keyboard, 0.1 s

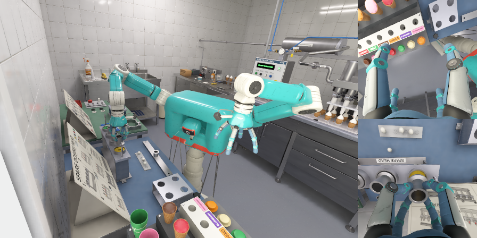R -276 482 826, 0 100 -1, -24 -1 -97, 30, tips 0 -20 122, 22 0 123, 0 23 123, -21 0 123. L 230 318 563, 0 100 0, -84 0 55, 126, tips 0 73 123, 73 0 123, 0 -73 123, -73 0 123. Base. Camera 736, 3 39 92, 100 -8 0

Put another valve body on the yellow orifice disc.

R> f9 x15
